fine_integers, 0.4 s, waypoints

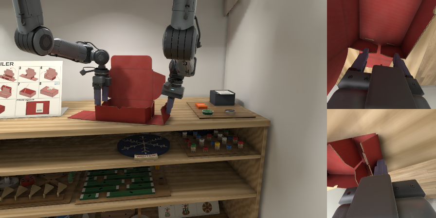R 350 -198 47, 5 20 -98, -25 -95 -20, 0. L 426 126 82, 2 7 -100, -98 21 -1, 73. Base. Camera -718 -128 324, 97 -4 -24, -4 -100 0
35014,-19763,4696,-29127,3757,-408,0,42622,12648,8206,-19333,23996,602,7260,0,0,0

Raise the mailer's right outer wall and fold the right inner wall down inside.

35269,-19116,6763,-29545,3899,-1743,4,42174,12630,7298,-19341,24080,637,7373,8,-7,-4
